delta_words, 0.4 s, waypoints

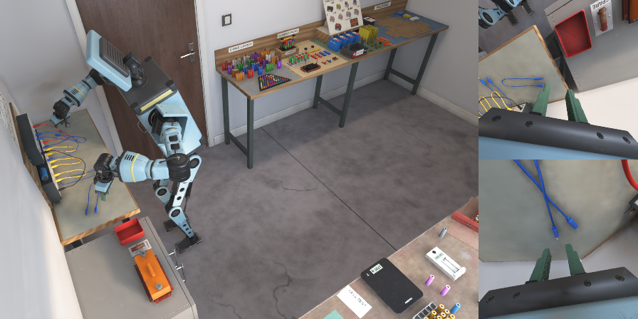R -1193 1366 1832, -49 82 30, -53 0 -85, 30. L -630 1199 1068, -26 97 3, -11 0 -99, 30. Base. Camera 1432, -1 68 73, 100 2 0

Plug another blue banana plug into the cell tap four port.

R left 7 down 52 away 4 cw 2 L right 0 B500500500
